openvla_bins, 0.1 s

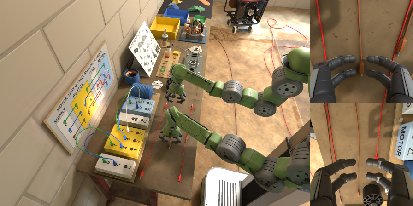R 133 -15 1229, 1 65 76, -97 -18 17, 21, tips 18 -19 131, 18 18 130, -18 18 130, -18 -19 130. L 95 226 1143, 1 65 76, 97 17 -16, 21, tips 18 19 131, 18 -19 130, -18 -19 130, -18 18 131. Base. Camera 1042, -1 -65 -76

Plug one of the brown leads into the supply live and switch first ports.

128 128 128 128 128 128 43 128 128 128 128 128 128 128 128 128 128 128 128 128 131 132 128 126 125 43 128 128 128 128 128 128 128 128 128 128 128 128 128 128 128
